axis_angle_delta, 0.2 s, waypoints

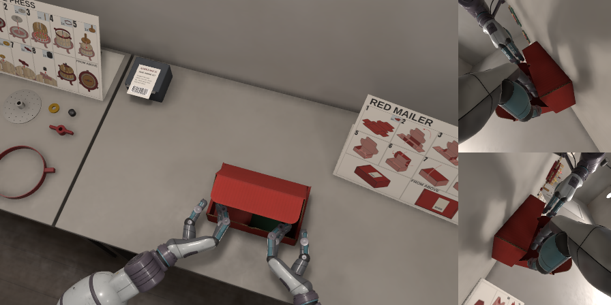R 641 -156 910, 100 3 -6, -3 100 1, 25, tips 21 35 153, 29 80 155, 6 80 154. L 630 87 907, 99 9 -6, -9 100 0, 25, tips 21 -36 153, 30 -80 155, 6 -81 154. Base. Camera 325 -127 2194, 35 16 -92, 35 -94 -3

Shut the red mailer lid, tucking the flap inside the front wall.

right position: -3.1 -0.3 0.2; rotation: -0.22 -0.73 -0.65 0.3; gripper: 2.5; thumb: 0.0 0.0 0.0; index: 0.0 0.0 0.0; middle: 0.0 0.0 0.0
left position: -3.1 -0.3 0.2; rotation: -0.42 -0.32 0.85 0.1; gripper: 2.5; thumb: 0.0 0.0 0.0; index: 0.0 0.0 0.0
base: 0.0 0.0 0.0
